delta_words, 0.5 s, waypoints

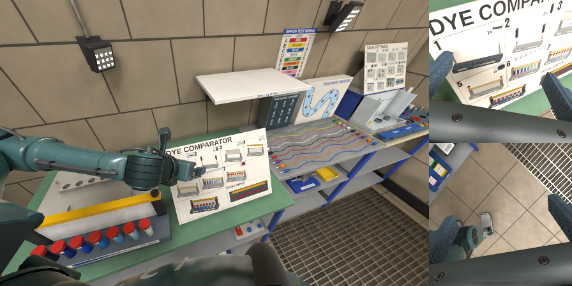R 400 573 -15, 8 94 32, 96 1 -28, 110. L -93 379 335, 19 71 68, 96 0 -27, 110. Base. Head 15 40. Camera 1436, 0 65 76, 100 0 0

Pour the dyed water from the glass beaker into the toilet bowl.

R near 1 L up 1 near 1 tipaway 0 B465432416
